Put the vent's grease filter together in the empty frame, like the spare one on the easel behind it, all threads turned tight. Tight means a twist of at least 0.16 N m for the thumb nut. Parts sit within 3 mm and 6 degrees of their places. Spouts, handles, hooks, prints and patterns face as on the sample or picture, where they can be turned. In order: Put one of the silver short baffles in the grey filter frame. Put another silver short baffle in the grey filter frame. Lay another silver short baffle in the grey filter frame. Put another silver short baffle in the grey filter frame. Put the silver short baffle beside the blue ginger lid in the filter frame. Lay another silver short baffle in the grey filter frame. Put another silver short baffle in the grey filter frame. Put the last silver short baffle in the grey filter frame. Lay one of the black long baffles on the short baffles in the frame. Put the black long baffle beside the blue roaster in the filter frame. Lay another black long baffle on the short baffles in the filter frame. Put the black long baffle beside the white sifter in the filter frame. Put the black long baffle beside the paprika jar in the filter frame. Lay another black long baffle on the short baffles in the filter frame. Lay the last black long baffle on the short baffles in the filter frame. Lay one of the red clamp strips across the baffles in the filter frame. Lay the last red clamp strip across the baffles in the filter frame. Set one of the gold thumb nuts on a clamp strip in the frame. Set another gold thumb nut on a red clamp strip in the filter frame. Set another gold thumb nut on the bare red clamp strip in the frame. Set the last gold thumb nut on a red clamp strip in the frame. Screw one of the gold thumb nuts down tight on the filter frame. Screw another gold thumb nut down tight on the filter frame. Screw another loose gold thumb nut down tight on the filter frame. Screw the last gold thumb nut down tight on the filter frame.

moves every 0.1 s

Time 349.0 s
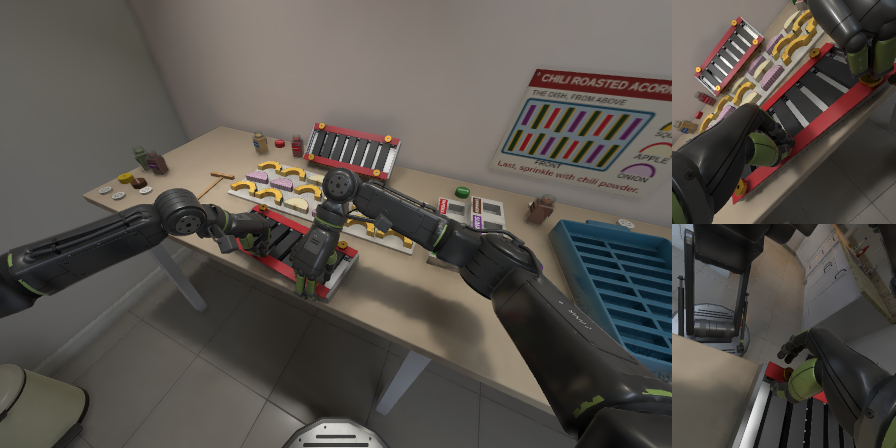C544 R489618325500600501441501420036t515521625i523572626m506572625r490540566l479539559e563584310 L451619347501600502436502423000t515456623i523451625m506451624r490457556l479459551e378572278 E500544

R471500527t500500499
R467500509t499500500
R480500486
R505499472
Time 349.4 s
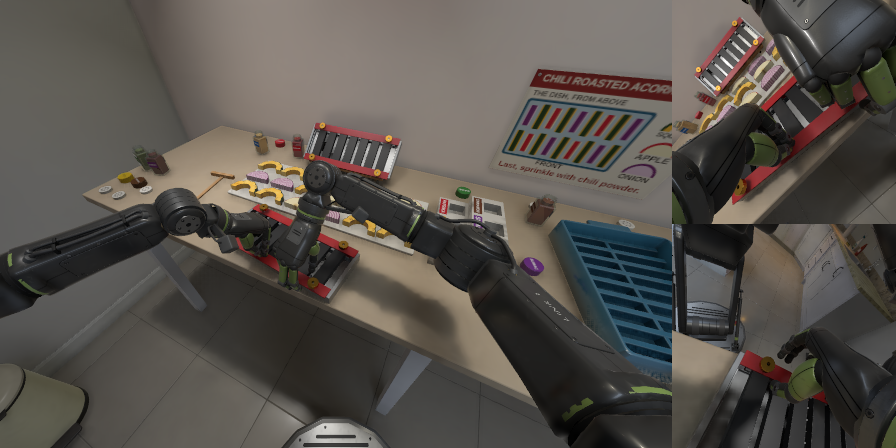C544 R479619327500600500441500419036t515521625i523572626m506572625r490540566l479539559e553581311 L452619347501600502436502424000t515456623i523451625m506451624r490457556l479459551e379572278 E500544

R528499475
R533500494 L498513498
R523500513t507506500
R495500527t502502500
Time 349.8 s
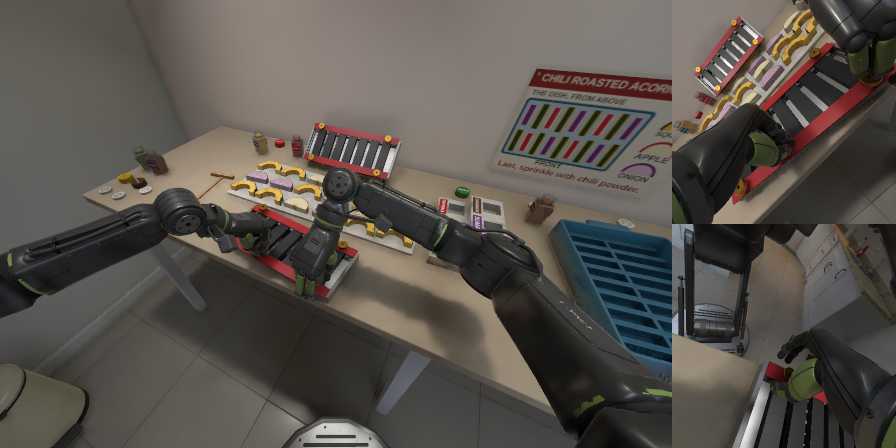C544 R489618325500600501441501420036t515521625i523572626m506572625r490540566l479539559e563584310 L451619347501600502436502423000t515456623i523451625m506451624r490457556l479459551e378572278 E500544

R471500528
R468500508t499500500 L498514497
R480500485e492500500
R506499472e520507497 L498514497
